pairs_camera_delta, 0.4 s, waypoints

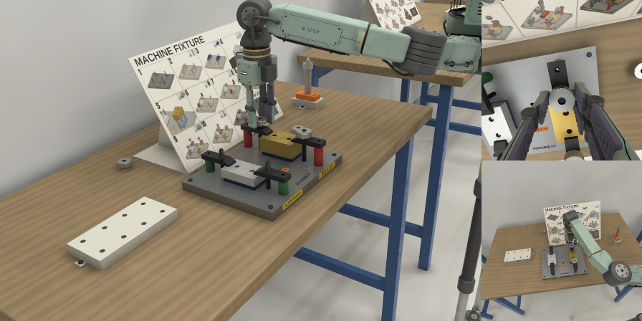R 45 -103 1241, 6 89 45, 73 -34 59, 34. Base. Camera 581, -6 -89 -45

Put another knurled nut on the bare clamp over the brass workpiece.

position x=+0 y=-1 z=+1 rotation rx=+3.5 ry=+47.4 rz=+23.9 grip=-3 | base forward=+0 left=+0 turn_left=+0.0
